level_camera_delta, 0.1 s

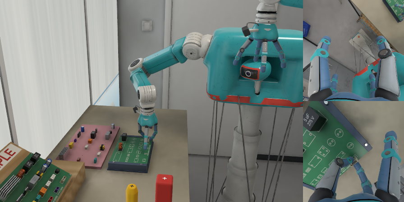R -6 608 1140, 3 100 7, 99 -2 -11, 4, tips 0 -8 124, 89 0 115, 0 9 124, -92 0 113. L 349 209 906, 0 100 0, -98 0 19, 126, tips 0 73 123, 73 0 123, 0 -73 123, -73 0 123. Base. Camera 1512, 1 35 94, 100 -2 0

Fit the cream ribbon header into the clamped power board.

R500501499500500500496t500505497i500500500m500492496r500500500 L500500500 B500500500
